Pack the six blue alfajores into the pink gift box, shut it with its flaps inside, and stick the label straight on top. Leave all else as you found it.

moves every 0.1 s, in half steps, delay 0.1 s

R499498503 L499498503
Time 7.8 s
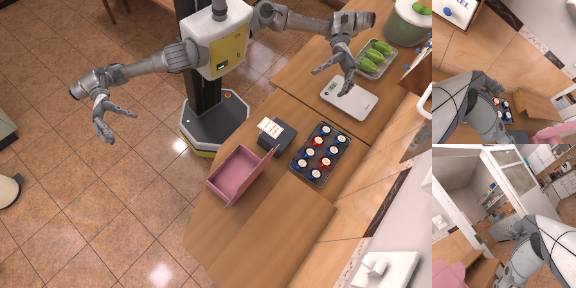C564 R416677350585525454458479412104t509490633i525612635m507613635r489613631e370731455 L599667389433534433426483565104t509510633i525388635m507387635r489387631e648702496

R499496503 L499496503
R499488503e500488500 L499488503e500490500
R501476502e500478500 L501476502e500478500
R501464502e502466499 L502466503e500468500
R500456504e500458500 L500458504e500460500
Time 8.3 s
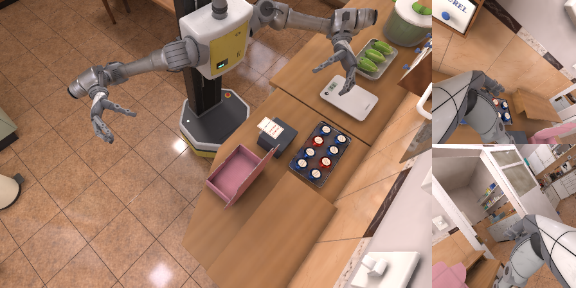C564 R416672349585524454458480412104t509490633i525612635m507613635r489613631e370727455 L599663388433534433426483565104t509510633i525388635m507387635r489387631e648697496

R500448504e497450499 L499448503e501450497
R499444503e494446497 L499442503e500446496
R499448503e495450496 L499448503e501452497
R499456503e499460498 L499458503e500460500
R501458502e502462499 L501460502e500462500
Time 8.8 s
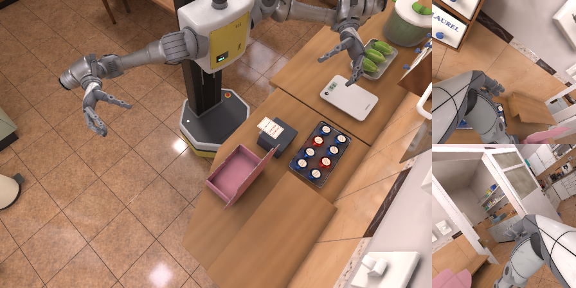C564 R416661350585525454458480412104t509490633i525612635m507613635r489613631e369716455 L599651389433534434426483565104t509510633i525388635m507387635r489387631e648687495

R501456502e500458500 L502456503e500458500
R499458503e501458502 L500456504e500460500
R500456504e501458502 L499456503e500458500
R500454504e500456500 L499454503e500456500
R499454503e499456498 L499454503e500456500
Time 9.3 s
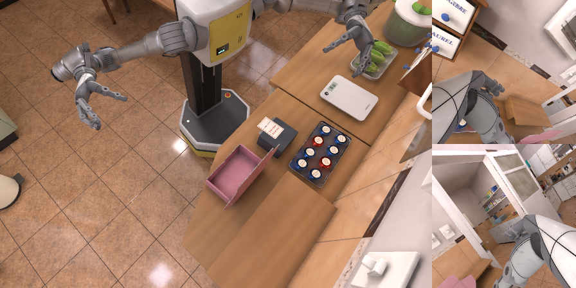C564 R416650350585525454458480412104t509490633i525612635m507613635r489613631e369706455 L599640388433534433426483565104t509510633i525388635m507387635r489387631e648676495

R499456503e500458500 L500458504e500460500
R499456503e500458500 L501458502e500460500
R499456503e500458500 L501458502e500458500
R499454503e499456498 L499454503e500456500
R502454503e500456500 L500454504e500456500
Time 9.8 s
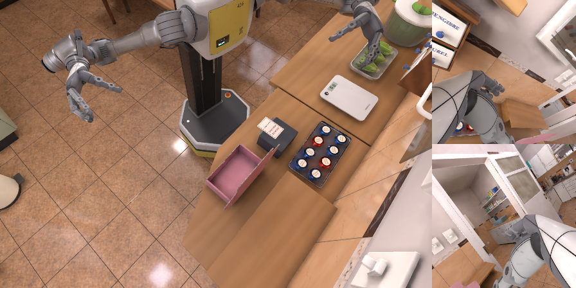C564 R416637349585525454458480412104t509490633i525612635m507613635r489613631e369692455 L599628388433534433426483565104t509510633i525388635m507387635r489387631e648662495

R500454504e500456500 L500454504e500456500
R499456503e500458500 L500456504e500458500
R499458503e500458500 L499458503e500460500
R501462502e503462501 L499462503e498464501
R499470503e506470503 L499472503e499470503
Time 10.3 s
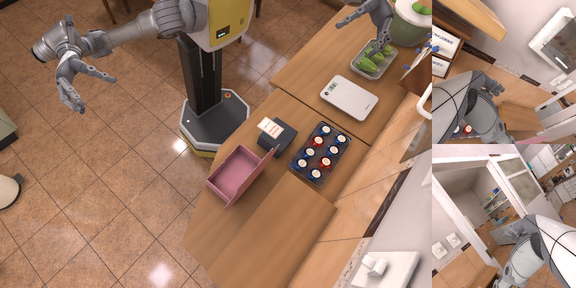C564 R416626349585525454458480412104t509490633i525612635m507613635r489613631e369681455 L599617388433534433426483565104t509510633i525388635m507387635r489387631e648651496

R500482504 L500482504e499482503
Le500496500
hold
hold
hold
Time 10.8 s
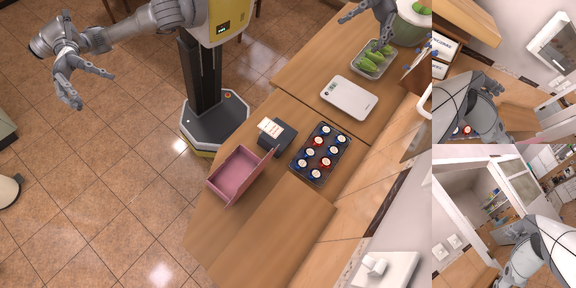C564 R416624350585525454458480412104t509490633i525612635m507613635r489613631e370679455 L599615389433534433426483565104t509510633i525388635m507387635r489387631e648649496

hold
B500499500
B498493502
B496484504
B493474506
L489496497 B491465508
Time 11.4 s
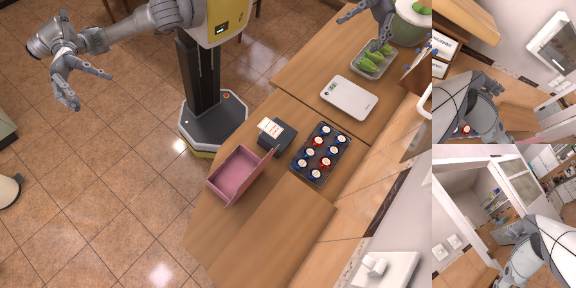C564 R414624348585525454459479411104t509490633i525612635m507613635r489613631e367679454 L597615388434533433426482565104t509510633i525388635m507387635r489387631e645649496

B488457510
B487450512
B485443514
B484438516
B483434516
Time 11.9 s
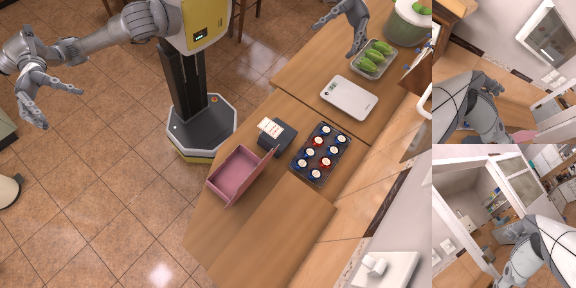C564 R396624334587525458462479410104t509490633i525612635m507613635r489613631e346679439 L577615382437534430423483561104t509510633i525388635m507387635r489387631e623649492

B483432516
B482430517
L498498501 B482431517
B482432516
B484436515
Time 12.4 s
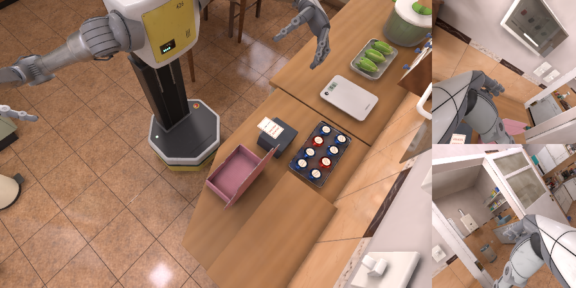C564 R371624312590525463468480408104t509490633i525612635m507613635r489613631e316679415 L549615371441534427419483557104t509510633i525388635m507387635r489387631e589649484

B485441514
B486447513
B487454511
B490461510
B492470507
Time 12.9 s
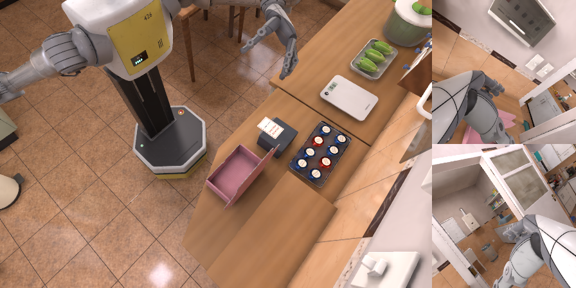C564 R353625295591524468472480406104t509490633i525612635m507613635r489613631e292679394 L528615362445534424417483553104t509510633i525388635m507387635r489387631e561650477

B495479505
B497490502
hold
hold
R500496504
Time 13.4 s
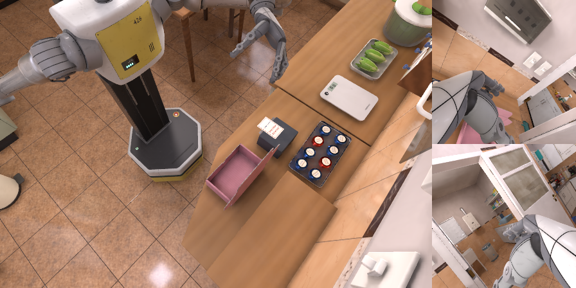C564 R349624290592525469474480406104t509490633i525612635m507613635r489613631e285679387 L523615359446534423416483552104t509510633i525388635m507387635r489387631e552650474

hold
hold
hold
hold
hold
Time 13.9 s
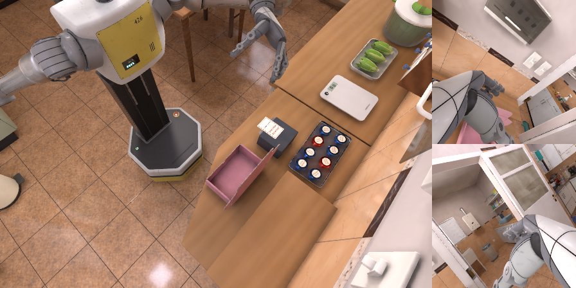C564 R348624290592525469473480406104t509490633i525612635m507613635r489613631e285679387 L522615359446534423416483552104t509510633i525388635m507387635r489387631e553649473

hold
R504496502501498495500
R513492502505494485500
R525486500509488472500e507512480
R537480500515480457500e511518471
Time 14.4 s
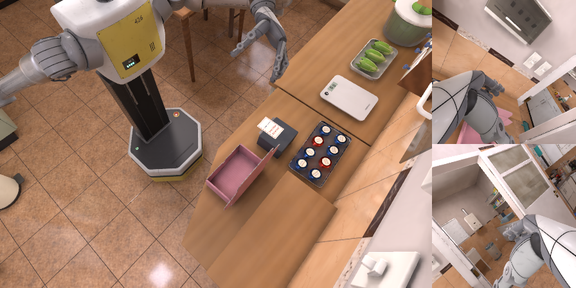C564 R352623290595516474476486404104t509490633i525612635m507613635r489613631e286680385 L523615360446534423416483552104t509510633i525388635m507387635r489387631e553649474

R545472498523474443500e517526461
R550464495529468430500e521530449
R550456490539460420500e528534440
R546454480551454408500e535538432
R546454467564446403500e541538423
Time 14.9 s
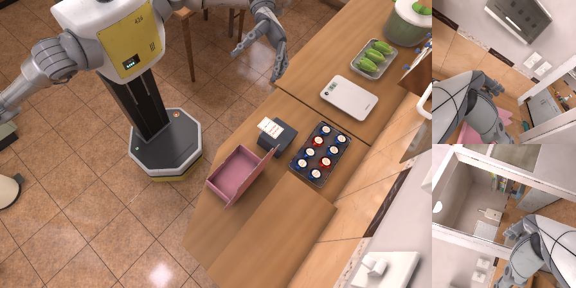C564 R363612289593464498505518402104t509490633i525612635m507613635r489613631e290686375 L523615360446534423416483552104t509510633i525388635m507387635r489387631e553649474

R543462450576438399500e547536418
R548472431589432398500e553532412
R559492409602426400500e560528408
R582512393614418405500e565520405
R611538384624412411500e572512404
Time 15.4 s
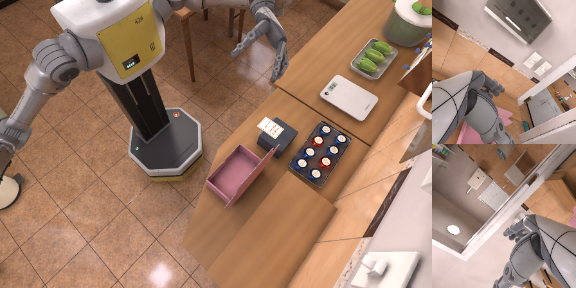C564 R374603270533408480583538459104t509490633i525612635m507613635r489613631e303695352 L523615359446534423416483552104t509510633i525388635m507387635r489387631e553649474

R650566387634410421500
R687592404644408434500
R718614433651408446500
R730630468655414460500
R723640499655424473500
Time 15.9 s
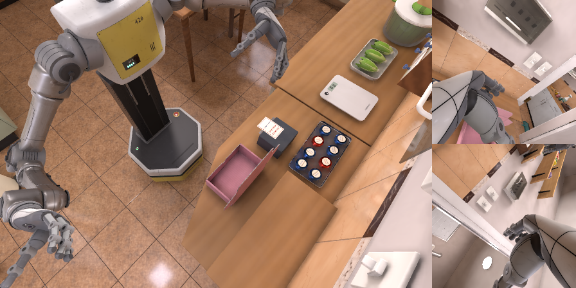C564 R420628242534469411583465544104t509490633i525612635m506613635r489613631e324696327 L523615359446534423416483552104t509510633i525388635m507387635r489387631e553649474

R694642521652440487500e560454424
R649638528643456501500e552450434
R604624528630470511500e541448442
R567608529620480517500e534448451
R538590527609488521500e528448456
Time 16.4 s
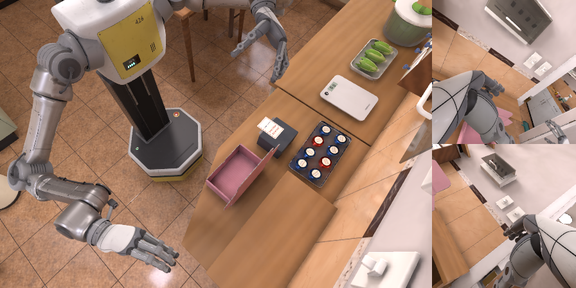C564 R463668247566562457567426496104t509490633i525612635m506613635r489613631e340687310 L523615360446534423416483552104t509510633i525388635m507387635r489387631e553649474

R520570530600492521500e525452463
R508552534589494523500
R502536540579496522500
R497520543571496519500
R494508542561494518500
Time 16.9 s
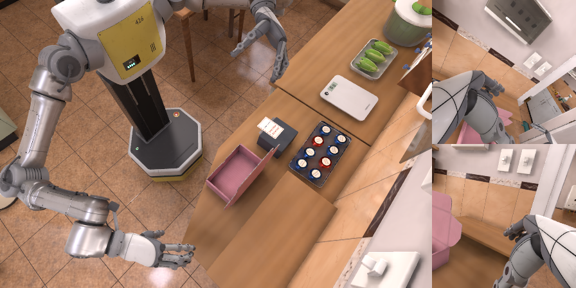C564 R467685259553581525579463451104t509490633i525612635m506613635r489613631e346677302 L523615360446534423416483552104t509510633i525388635m507387635r489387631e553649474

R492500539553494516500e517468481
R494496533545494514500
R494492529534494511500
R495490524526496508500
R496492516515498505500
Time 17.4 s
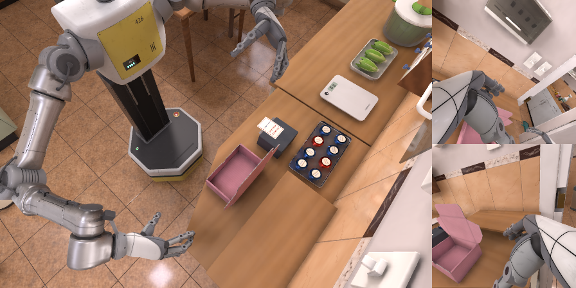C564 R465684269541569559584495446104t509490633i525612635m506613635r489613631e349671298 L523615360446534423416483552104t509510633i525388635m507387635r489387631e553649474

R496494509508498502500
hold
hold
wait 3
R499496505
hold
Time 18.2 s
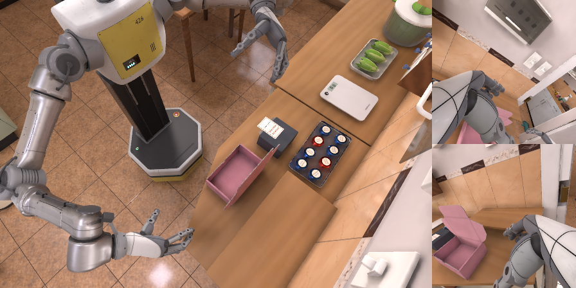C564 R465683270540567563585500447104t509490633i525612635m506613635r489613631e349670298 L523615360446534423416483552104t509510633i525388635m507387635r489387631e553649474

hold
hold
hold
L493498504500502504500
L484496504500504512500e500500500
L472496507499506522500e499496503
